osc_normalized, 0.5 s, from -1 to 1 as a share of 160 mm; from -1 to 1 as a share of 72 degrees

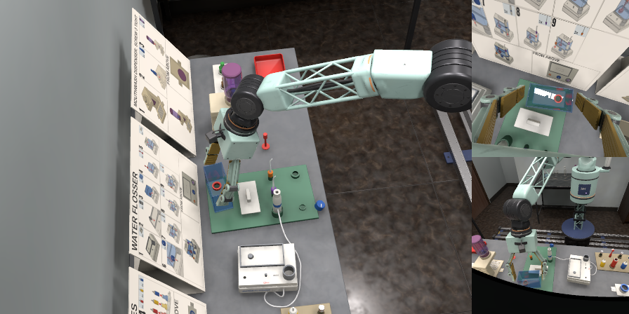R 1177 -328 89, 34 6 -94, 17 -98 0, 136. Camera 1123 667 1546, 0 -59 -81, -99 9 -6

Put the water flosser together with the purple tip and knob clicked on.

[0.002, -0.002, 0.001, 0.000, 0.000, 0.000, -0.09]
